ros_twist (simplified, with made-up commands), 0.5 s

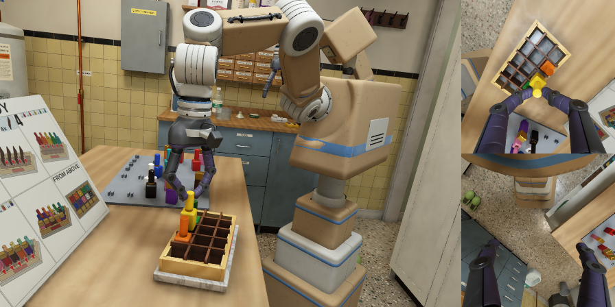R 279 50 1140, 0 0 -100, 0 100 0, 126, tips 0 -74 146, 0 74 147. L -15 721 987, -1 -1 -100, 18 98 -1, 10, tips 0 12 145, 0 -14 146. Base. Camera -418 1071 1223, 64 -72 -27, -73 -68 10

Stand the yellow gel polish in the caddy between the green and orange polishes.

right_twist: {linear: {x: 0.000, y: 0.000, z: 0.000}, angular: {x: 0.00, y: 0.00, z: 0.00}}
right_gripper: {position: 0.126}
right_thumb: {thumb_x: 0.000, thumb_y: 0.000, thumb_z: 0.000}
right_index: {index_x: 0.000, index_y: 0.000, index_z: 0.000}
left_twist: {linear: {x: -0.003, y: -0.001, z: -0.024}, angular: {x: 0.00, y: 0.00, z: 0.00}}
left_gripper: {position: 0.000}
left_thumb: {thumb_x: 0.000, thumb_y: 0.000, thumb_z: 0.000}
left_index: {index_x: 0.000, index_y: 0.000, index_z: 0.000}
cmd_vel: {linear: {x: 0.000, y: 0.000}, angular: {z: 0.000}}
